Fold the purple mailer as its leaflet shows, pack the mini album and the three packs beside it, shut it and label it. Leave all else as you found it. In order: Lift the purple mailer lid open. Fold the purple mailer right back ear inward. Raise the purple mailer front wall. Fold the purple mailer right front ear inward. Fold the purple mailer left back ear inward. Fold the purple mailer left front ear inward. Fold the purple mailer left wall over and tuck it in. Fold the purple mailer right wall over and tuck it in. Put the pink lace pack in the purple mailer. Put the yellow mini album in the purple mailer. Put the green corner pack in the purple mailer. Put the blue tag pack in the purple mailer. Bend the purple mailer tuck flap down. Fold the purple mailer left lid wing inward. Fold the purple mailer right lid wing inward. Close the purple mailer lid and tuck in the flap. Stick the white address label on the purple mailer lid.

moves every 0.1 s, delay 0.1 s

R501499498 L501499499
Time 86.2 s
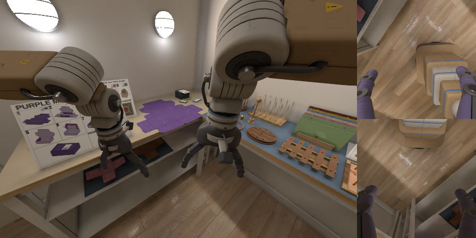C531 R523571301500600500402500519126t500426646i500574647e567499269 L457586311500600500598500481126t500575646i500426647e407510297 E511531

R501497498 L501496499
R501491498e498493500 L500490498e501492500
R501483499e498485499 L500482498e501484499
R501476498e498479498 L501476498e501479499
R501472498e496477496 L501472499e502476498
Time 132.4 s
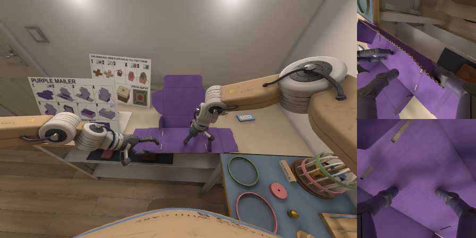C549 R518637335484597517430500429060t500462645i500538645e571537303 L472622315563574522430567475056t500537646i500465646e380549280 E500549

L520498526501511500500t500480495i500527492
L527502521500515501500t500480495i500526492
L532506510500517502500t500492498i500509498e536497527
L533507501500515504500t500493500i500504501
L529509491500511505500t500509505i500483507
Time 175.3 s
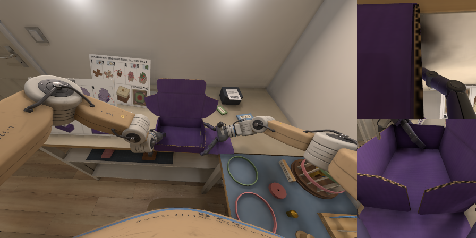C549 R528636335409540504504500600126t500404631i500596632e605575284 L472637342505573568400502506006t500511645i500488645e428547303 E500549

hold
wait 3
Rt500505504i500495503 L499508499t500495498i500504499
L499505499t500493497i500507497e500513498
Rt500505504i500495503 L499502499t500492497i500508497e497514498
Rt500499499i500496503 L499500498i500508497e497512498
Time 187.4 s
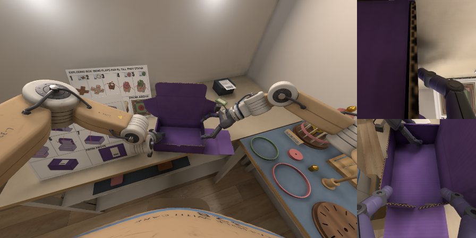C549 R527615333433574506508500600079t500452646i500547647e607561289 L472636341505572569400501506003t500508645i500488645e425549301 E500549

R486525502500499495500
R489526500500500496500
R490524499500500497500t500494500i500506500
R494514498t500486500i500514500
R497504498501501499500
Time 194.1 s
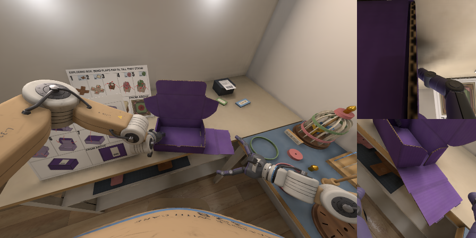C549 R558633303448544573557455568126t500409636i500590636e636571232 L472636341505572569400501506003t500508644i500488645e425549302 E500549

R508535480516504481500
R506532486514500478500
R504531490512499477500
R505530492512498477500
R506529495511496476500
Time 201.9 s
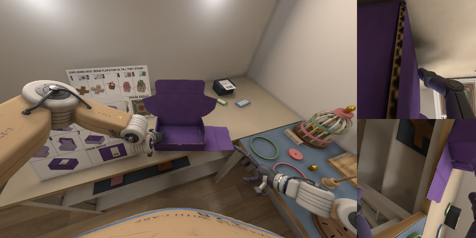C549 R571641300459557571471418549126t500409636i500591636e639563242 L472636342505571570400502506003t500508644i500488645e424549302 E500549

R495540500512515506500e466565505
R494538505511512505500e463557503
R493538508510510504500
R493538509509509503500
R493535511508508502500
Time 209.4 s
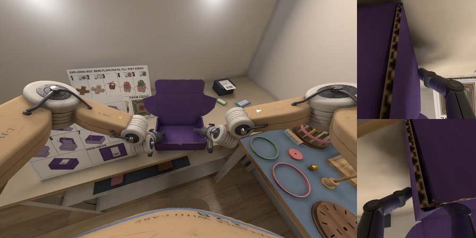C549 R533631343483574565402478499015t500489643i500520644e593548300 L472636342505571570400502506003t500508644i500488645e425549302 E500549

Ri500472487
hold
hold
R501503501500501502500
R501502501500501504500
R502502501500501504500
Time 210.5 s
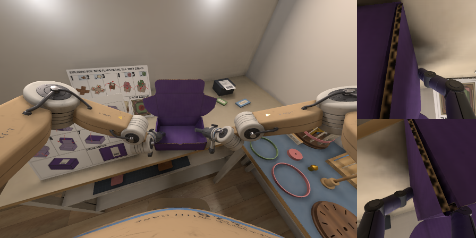C549 R533631343477572566404471499015t500489643i500521644e599549297 L472636342505571570400502506003t500508644i500488645e425549302 E500549

R501502501499500505500
R501502501500500504500
R501501501500501503500
Rt500514494i500469485
hold
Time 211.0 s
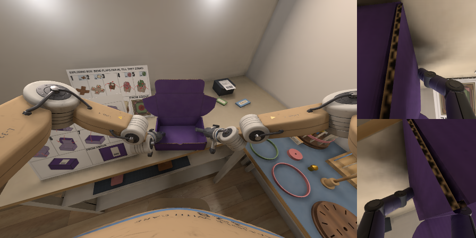C549 R533631343473571565406465499015t500490643i500521644e602550296 L472636342505571570400502506003t500508644i500488645e425549302 E500549

hold
R500499499500500500500
hold
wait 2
R500499499500500500500
hold
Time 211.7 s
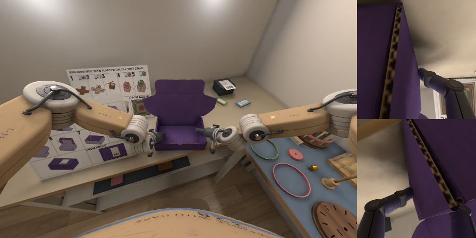C549 R533631342473571565406466498015t500489643i500520644e602549296 L472636342505571570400502506003t500508644i500488645e425549302 E500549

hold
hold
R500499499500500500500
hold
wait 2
R499501500500502497500t500514494i500469484
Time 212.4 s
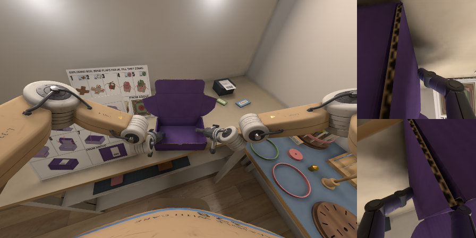C549 R533631342474571565406467498015t500489643i500520644e601549296 L472636342505571570400502506003t500508644i500488645e425549302 E500549

R499502501500502492500
R499502501500501488500
R499502501500500487500t500512495i500473487
R499502501500501486500t500509496i500477490
R499501501500501486500t500512495i500474488
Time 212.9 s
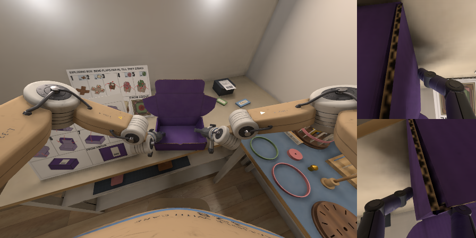C549 R533631343486574566402483498014t500488644i500519643e590549300 L472636342505571570400502506003t500508644i500488645e425550302 E500549

R500501501499501491500t500514493i500472486
Rt500516493
hold
hold
hold
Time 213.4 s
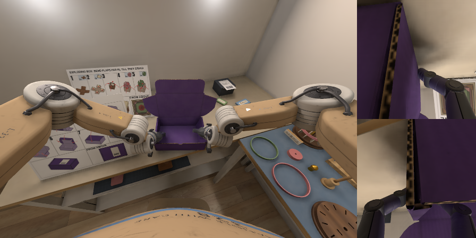C549 R532631343494575565400492499014t500487644i500518642e585550301 L472636342505571570400502506003t500508644i500488645e425550302 E500549

R502502500500500502500e505499499
R502503500500500506500e513498497
R503503500500500508500
R503502500500499508500
R503503500500499508500
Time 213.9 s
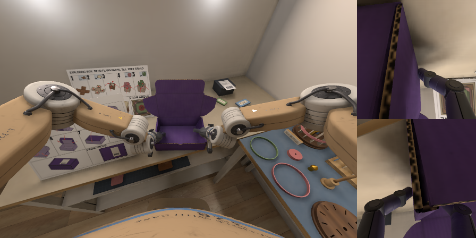C549 R533631343487574566402483500014t500488644i500519643e591549300 L472636342505571570400502506003t500508644i500488645e425550302 E500549

R502503500500500508500
R502503500500500508500
R502502500500500508500
R501502500500500509500i500470486
R501502500500500508500
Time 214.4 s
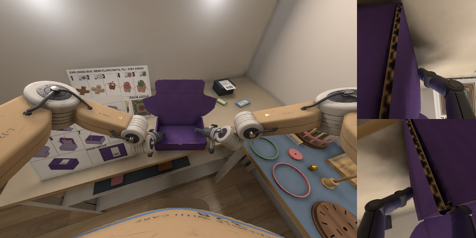C549 R533631343477572566405469500014t500489643i500520643e600550297 L472636342505571570400502506003t500508644i500488645e425550302 E500549

R501502500500500506500
hold
Rt500512495i500469485
hold
hold
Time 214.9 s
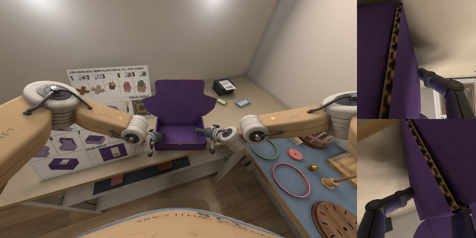C549 R533631343473570566406465499013t500490643i500520644e602551295 L472636342505571570400502506003t500508644i500488645e425550302 E500549

hold
hold
R500499499500500500500
hold
hold
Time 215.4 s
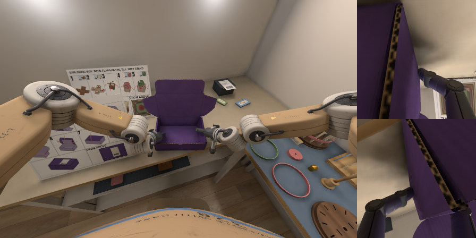C549 R533631342473571566406465499013t500490643i500519644e602550295 L472636342505571570400502506003t500508644i500488645e425550302 E500549

hold
hold
R500499499500500500500
hold
hold
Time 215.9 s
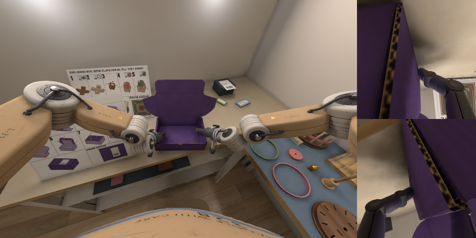C549 R533631342474571566406466499012t500489643i500518644e602550295 L472636342505571570400502506003t500508644i500488645e425550302 E500549

hold
hold
hold
R499500499500500499500t500512495i500473486
R498503499499500496500t500511496i500474487
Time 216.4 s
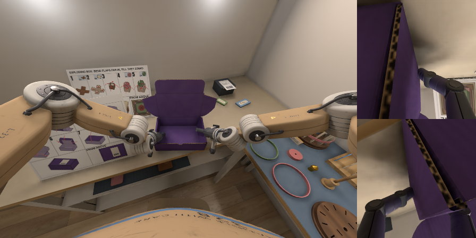C549 R533631342474571566406466499012t500489644i500518643e602550295 L472636342505571570400502506003t500508644i500488645e425550302 E500549

R497505499498500492500t500509497i500478490
R496506498497499489500t500507497i500481491
R495507497497499488500t500504499i500485494
R495508496497500488500t500507497i500492498
R495509495497500487500t500505498i500496500
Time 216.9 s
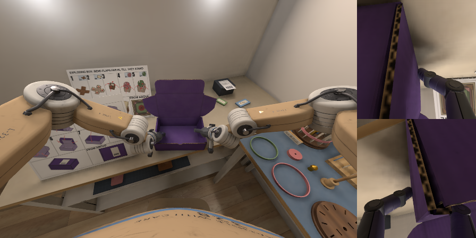C549 R532633342486576564401483499013t500487645i500517642e591550300 L472636342505571570400502506003t500508644i500488645e425550302 E500549

R495506496497500488500t500503499i500499500
R494505496498499488500t500501500i500499500
R494504496498499488500t500502499i500499499
R495503496498500490500t500505499i500497501
R497501497t500515494i500484496
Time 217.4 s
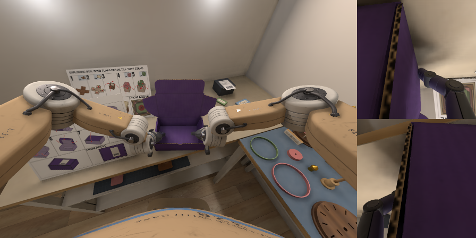C549 R531635341502579561400503499018t500483646i500518643e577552302 L472636342505571570400502506003t500508644i500488645e425550302 E500549

R500500497t500524488i500473488
R501499498i500472487
R501499498500500501500t500525487i500471486
Re502497501
R498498498500500502500t500521489i500480490
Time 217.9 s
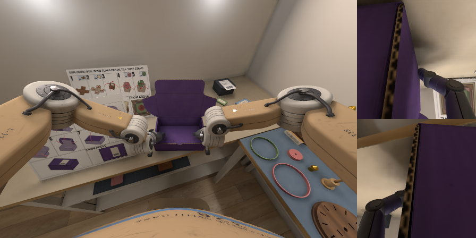C549 R532635340503580560400504499003t500490644i500509642e577551302 L472636342505571570400502506003t500508644i500488645e425549302 E500549

R498498499500500505500
R499498499500500507500
R499498499500499509500
R499498499500499509500
R499498499500500509500
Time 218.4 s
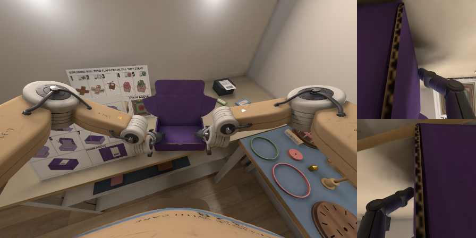C549 R533635340493579560400492499003t500491644i500510643e585551301 L472636342506571570400502506003t500508644i500488645e425549302 E500549

R499498499500500509500
R499498499500500509500t500520490i500477488
R500497499500500509500
R500497499500500509500
R500498499500499508500
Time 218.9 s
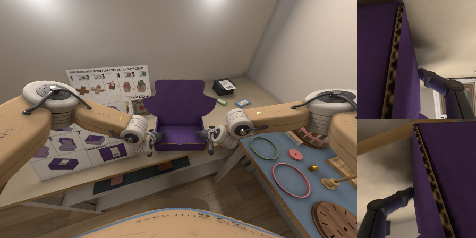C549 R533635340481578560403477499003t500491644i500511644e595552298 L472636342506571570400502506003t500508644i500488645e425549302 E500549

R499498499500499505500t500519490i500475486
hold
hold
Rt500517491i500476487
R498501499503501497500t500512494i500483491
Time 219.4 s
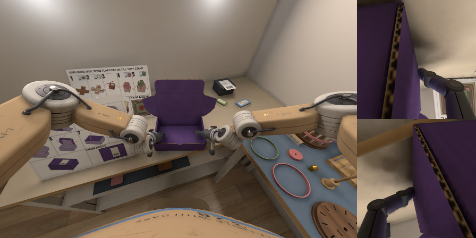C549 R533635340479577560403475499003t500491644i500512644e598552297 L472636342506571570400502506003t500508644i500488645e425549302 E500549

R497504499505501492500t500508497i500488495
R497507499507501490500t500506498i500492496
R497509500507501489500t500504499i500494498
R498511500507501488500t500503499i500497499
R498509500507501488500t500503499i500498499
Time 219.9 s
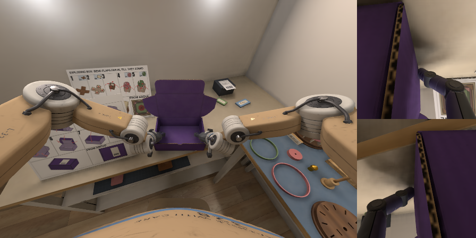C549 R533637341492572569400491498005t500490644i500512644e588557299 L472636342506571570400502506003t500508644i500488645e425549302 E500549

R499510500505502492500i500498500
R498512500t500501500i500498500
R498513500505503496500t500502500i500496500
hold
R498514500
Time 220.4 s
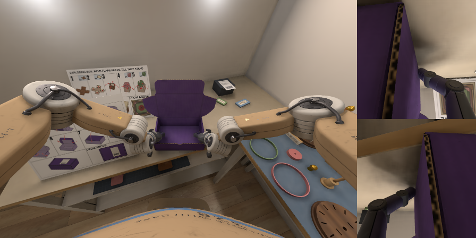C549 R533638341493572569400495496006t500491645i500514645e587557300 L472636343505571570400502506003t500508644i500488645e425549302 E500549

R499514501t500503499
hold
hold
R499515501
hold
hold
R499514500
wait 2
R498510500 L500503498
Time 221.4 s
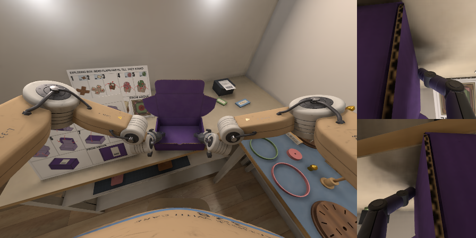C549 R533637342493572569400494496006t500492645i500514645e587557300 L472636343505571570400502506003t500508644i500488645e425549303 E500549

R498506500t500505498i500492498 L500501498t500483491i500526487
R498503500t500508497i500488496 L500499499t500485493i500522489
R498500500 L500498498t500487494i500520491
R498499500t500508496i500488495 L500498498t500488495i500518492
Rt500508496i500487495 Lt500489495i500516493
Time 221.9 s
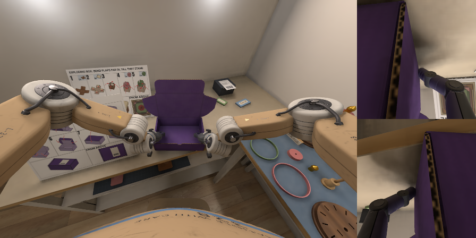C549 R533637340495572569400496497005t500493645i500514645e587558298 L472636342505571570400502506004t500509645i500488645e425549301 E500549

Li500515493
Rt500508497 Lt500489495i500514494
Lt500490495i500513494 B500499500
B501493505
R500501501 Li500513495 B502482513
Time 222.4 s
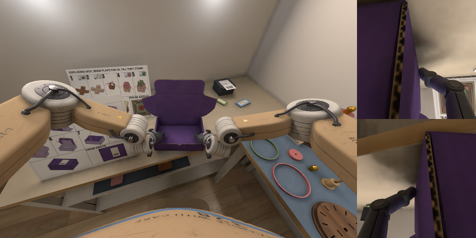C549 R533636340496571570400497497004t500493645i500514645e587559298 L472636342505571570400502506004t500509645i500488645e425549302 E500549

Li500512495 B503468522
B504456530
B505446536
B506439541
B507436544
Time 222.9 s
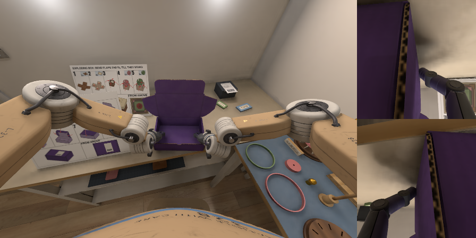C549 R533637340496571570400497497004t500493645i500514645e587559298 L472636342505571570400501506005t500510645i500489645e425549302 E500549

B507436544
B507438542
B506442539
B505453533
B504463525
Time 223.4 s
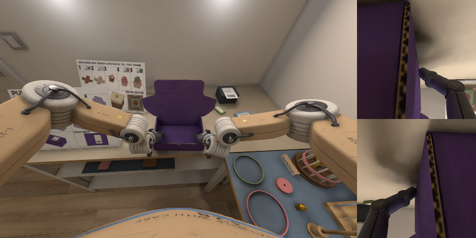C549 R532637340496571570400496497004t500494645i500515645e585559298 L471636342505571570400501506005t500510645i500489645e424549302 E500549

B502477515
hold
hold
hold
hold
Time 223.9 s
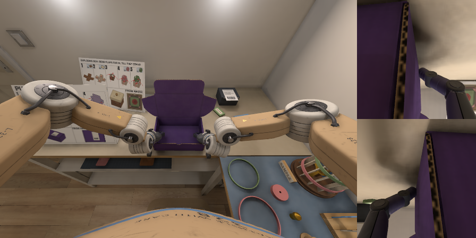C549 R533637340496571570400497497004t500493645i500514646e586559298 L472636342505571570400501506005t500510645i500489645e425549301 E500549

Rt500507497 Lt500490496i500510496
Rt500503499i500493498 Lt500495498i500505498
Rt500499500i500500501 Lt500501500i500499500
Rt500498500i500502500 Lt500502500i500498500
Rt500496500i500504500 Lt500504500i500496500
Rt500484500i500512499 Lt500512499i500487500
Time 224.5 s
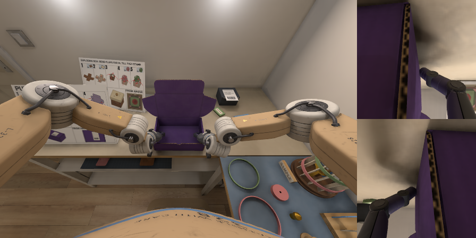C549 R533636341496571571400497498008t500492645i500517646e586559298 L472636341505571570400501506009t500513646i500487646e425549301 E500549

Rt500481501i500517500 Lt500518500i500486501
Ri500512500 Lt500513500
Ri500502500 Lt500505501
hold
Rt500499500 Lt500499500
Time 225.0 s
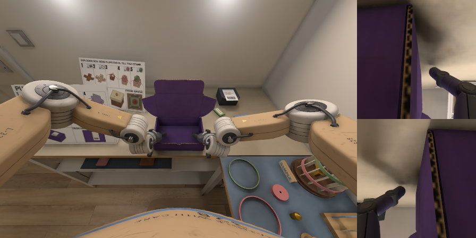C549 R533636341497570571400497498041t500473646i500530646e585560298 L472636341506572570400502506039t500529646i500474646e425549301 E500549

Li500499500
Rt500498500i500501500 Lt500501500i500498500
R499498499501501499500t500490500i500509500 L501496498499499500500t500510500i500489500
R498493499499502499500 L501491496498497499500
R498488499497502499500 L502486495496495499500
R498485499496502499500 L501485495495495499500
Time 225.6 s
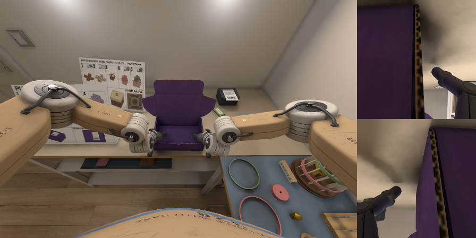C549 R533635340497572570400497499055t500463646i500535646e585560298 L472634340504573568400503504056t500537646i500464646e425548301 E500549

R498479497493501499500e493486506 L501481494492497499500
R499473495488501500500e493469509 L500474493488499500500
R499468493485500500500e494457509 L500468493484500500500
R500465491483500499500e496451507 L500466493483500500500e496464500
R500465490482500499500e497451504 L500467492483500500500e498460498
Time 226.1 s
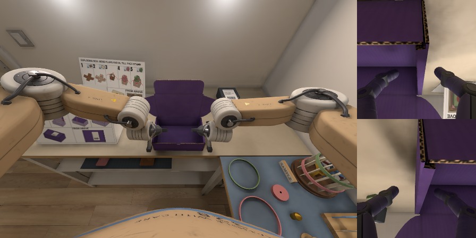C549 R532622338498585553400497500058t500462646i500537646e583544301 L473621337503587550400504500059t500538646i500462646e423536302 E500549

R500467491482500499500e498456501 L500469492483500500500e500461496
R499476493486500500500e497471500 L500476494487500500500e500472496
R499487496 Le501488498
R500495498
L500499499
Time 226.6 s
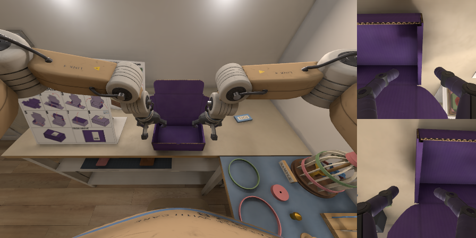C549 R532612335498593537400498501058t500462646i500537646e582532302 L473612334503594534400504499059t500538646i500462646e423524301 E500549

hold
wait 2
R501499499 L501498498
hold
R501499499
hold
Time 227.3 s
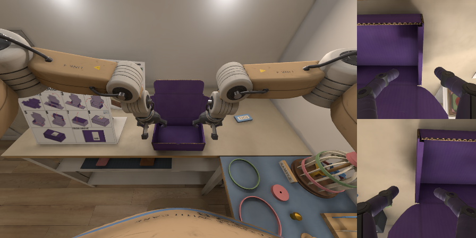C549 R532612335498593536400498501058t500462646i500537646e582532301 L473612334503594534400504499059t500538646i500462646e423524300 E500549

hold
hold
B496506500
B490517500
B484529500
B478539500
